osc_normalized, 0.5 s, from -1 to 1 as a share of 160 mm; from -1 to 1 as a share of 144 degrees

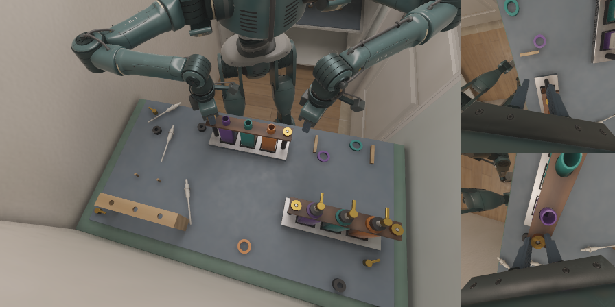R 335 -232 151, 0 0 -100, 99 12 0, 26. L 440 59 180, 0 1 -100, 68 -73 0, 36. Base. Camera 756 -176 783, -40 -2 -91, 16 98 -9

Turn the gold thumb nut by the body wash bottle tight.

[0.002, 0.000, -0.002, 0.000, 0.000, -0.442, 0.67, 0.000, 0.000, 0.000, 0.000, 0.000, 0.000, 0.35, 0.000, 0.000, 0.000]
